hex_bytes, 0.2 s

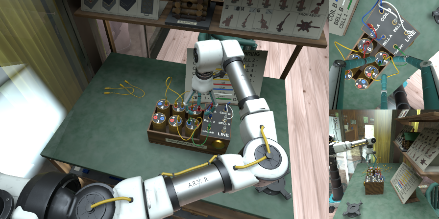R 119 726 570, 1 100 2, -9 2 -100, 53, tips 0 -32 200, 28 17 200, -29 16 200. Base. Camera 992, -3 78 62, 100 3 0

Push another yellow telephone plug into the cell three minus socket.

8057F86BD80D80B800B2F800800800800800800800800800800800800
